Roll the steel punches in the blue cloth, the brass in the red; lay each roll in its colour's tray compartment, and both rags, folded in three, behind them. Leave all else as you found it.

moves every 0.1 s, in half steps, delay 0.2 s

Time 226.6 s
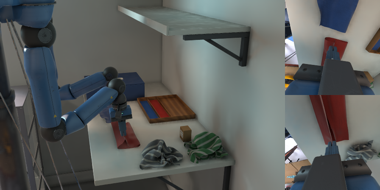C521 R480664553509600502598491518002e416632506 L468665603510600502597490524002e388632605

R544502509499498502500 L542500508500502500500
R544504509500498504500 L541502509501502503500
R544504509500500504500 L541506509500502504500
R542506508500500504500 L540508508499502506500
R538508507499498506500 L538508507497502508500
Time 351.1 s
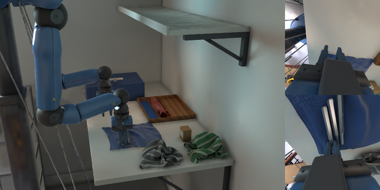C521 R475676554500600500599500514008e411617507 L452667613500600500598500522030e372617618

R499482502
R501488503
R507494504
R515498507
R523500512500502500500
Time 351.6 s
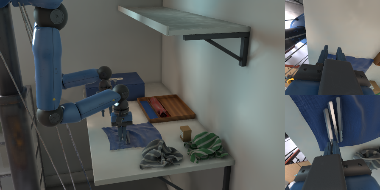C521 R476672555500600500599500513008e411618508 L452667613500600500598500522030e372617618

R533500516
R538498519
R538498519
R533500516
R523500512
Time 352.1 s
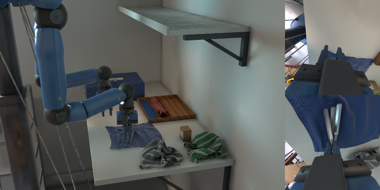C521 R483672558500600500599500512008e419618513 L452667613500600500598500522030e372617618

R513498506
hold
hold
hold
hold
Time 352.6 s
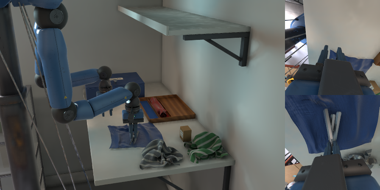C521 R488672560500600500599500512008e422618515 L452667613500600500598500522030e372617618

R494500501
R488502500
R485504498500498500500
R483504497500496500500
R480504497
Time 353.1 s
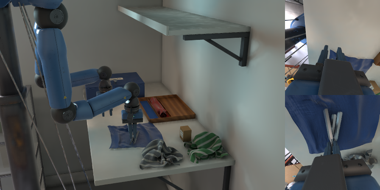C521 R486673560500600500599500512008e421618514 L452667613500600500598500522030e372617618

R480504497500498500500
R482504498500496500500
R485504498
R487504499
R489502498500498500500
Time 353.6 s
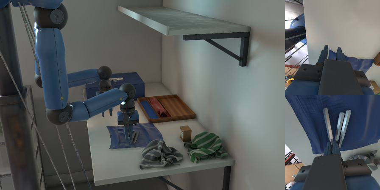C521 R481674560500600500599500515007e417618512 L452667613500600500598500522030e372617618

hold
hold
hold
R500504500
R502510501
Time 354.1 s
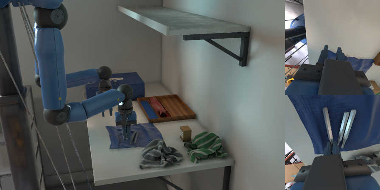C521 R480674559500600500599500516007e416618511 L452667613500600500598500522030e372617618

R502514501500498500500
R502514501
R502512501500498500500
R501510503
R499506502
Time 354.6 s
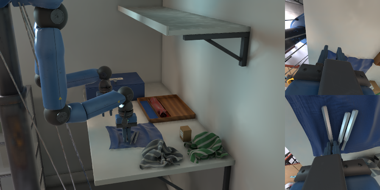C521 R480678560500600500598500518007e417618511 L452667613500600500598500522030e372617618

R500504500500502500504
R498502499500504500500
R498500499500504500508
R498498499500506500500
R500498500500508500500
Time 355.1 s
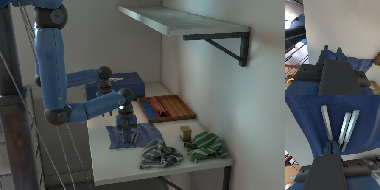C521 R480679560500600500599500516007e417618511 L452667613500600500598500522030e372617618

R499494502500508500500
R499488502500508500500
R500482500500510500500
R500480500500510500500
R500482500500510500500
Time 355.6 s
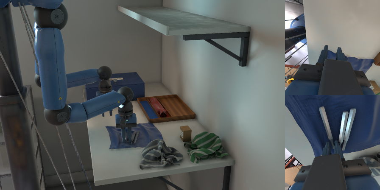C521 R480676560500600500600500506015e417618511 L452667613500600500598500522030e372617618

R503484502500512500505
R506490506500512500500
R510496511500510500510
R514498518500510500500
R519498526500510500506
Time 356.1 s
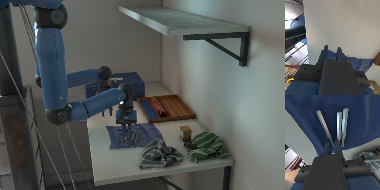C521 R481673562500600500600500496025e418618512 L452667613500600500598500522030e372617618

R523500531500510500500
R526500533500510500505
R525498532500508500500
R522498528500506500506
R518498523500506500500
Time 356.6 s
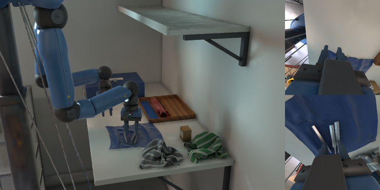C521 R488673570500600500599500487041e426618519 L452667613500600500598500522030e372617618

R514498518
R508500510500502500500
R502500504
hold
hold
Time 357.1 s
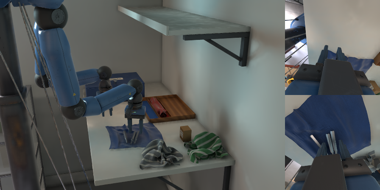C521 R491673574500600499599500485042e430617522 L452667613500600500598500522030e372617618

R499502494500500500497
R496508491500498500496
R496512491
R496512491
R497514493
R499518497
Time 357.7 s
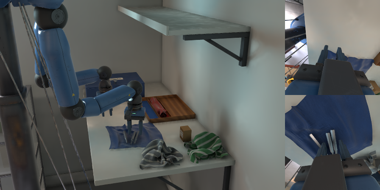C521 R490675572500600500599500486038e428618521 L452667613500600500598500522030e372617618

R500518500
R500512500
R500506500
R500502500
hold
